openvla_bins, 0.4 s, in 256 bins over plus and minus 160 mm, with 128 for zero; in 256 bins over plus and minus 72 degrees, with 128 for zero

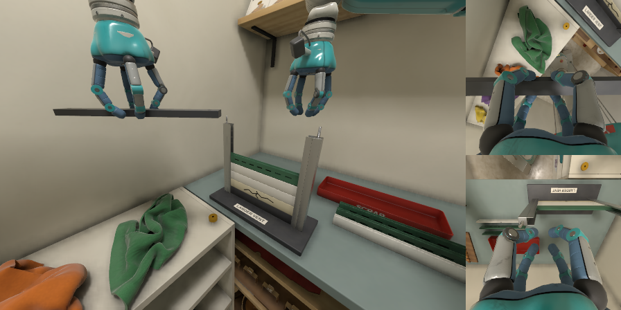R 164 -102 355, -1 93 36, -5 -36 93, 27, tips 0 -20 123, 20 0 123, 0 20 123, -20 0 123. L -177 -82 287, 1 93 36, 79 -23 57, 36, tips 0 25 122, 25 0 122, 0 -25 122, -24 0 122. Base. Head -12 21. Camera 364, 0 -93 -36

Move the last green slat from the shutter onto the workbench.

83 146 166 128 128 128 56 128 128 128 128 128 128 128 128 128 128 128 128 128 128 128 128 128 128 44 128 128 128 128 128 128 128 128 128 128 128 128 128 128 128 128 128
